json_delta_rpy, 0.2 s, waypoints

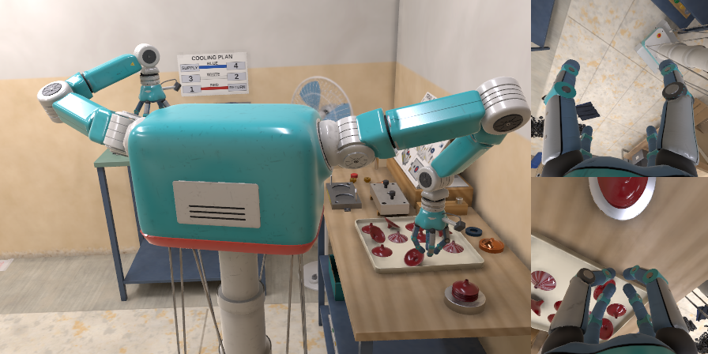R 195 -487 100, -1 0 -100, 0 100 0, 20, tips 0 -17 124, 16 0 123, 0 16 123, -17 0 123. L 368 356 398, 0 0 -100, 0 -100 0, 126, tips 0 73 123, 73 0 123, 0 -73 123, -73 0 123. Base. Camera -1036 -323 796, 91 21 -37, 21 -98 -5

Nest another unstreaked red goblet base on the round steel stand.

{"right": {"position": {"x": 45.3, "y": 39.8, "z": -2.1}, "rotation": {"roll": 0.3, "pitch": -0.3, "yaw": 0.4}, "index": {"index_x": -0.1, "index_y": 0.0, "index_z": -0.4}, "middle": {"middle_x": 0.0, "middle_y": -0.4, "middle_z": -0.1}, "ring": {"ring_x": 0.3, "ring_y": 0.0, "ring_z": -0.2}}, "left": {"position": {"x": 0.1, "y": 0.1, "z": -0.1}}}
